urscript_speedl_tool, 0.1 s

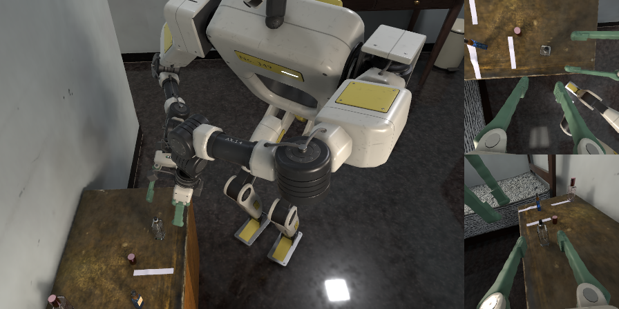R -234 920 702, -13 43 -89, -99 -1 14, 70. L -155 861 611, -20 98 4, 17 0 99, 60. Camera 1030, 0 71 70, 100 0 0

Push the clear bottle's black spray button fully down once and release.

halt
